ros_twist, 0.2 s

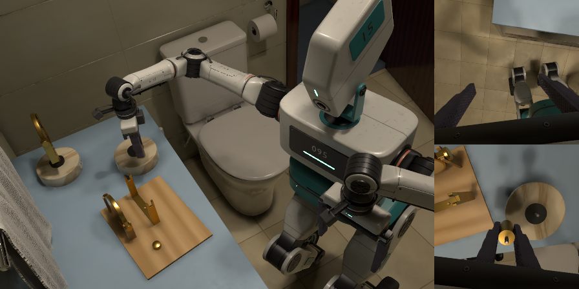R 380 -535 874, 0 0 -100, -57 -82 0, 26. L 312 204 1004, 0 0 -100, 0 -100 0, 128. Base. Camera 838 450 1928, -43 -55 -72, -71 70 -11

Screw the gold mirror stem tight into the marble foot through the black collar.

right_twist: {linear: {x: -0.041, y: -0.203, z: 0.022}, angular: {x: 0.00, y: 0.00, z: 0.00}}
right_gripper: {position: 0.000}
left_twist: {linear: {x: 0.000, y: 0.000, z: 0.000}, angular: {x: 0.00, y: 0.00, z: 0.00}}
left_gripper: {position: 0.128}
cmd_vel: {linear: {x: 0.000, y: 0.000}, angular: {z: 0.00}}
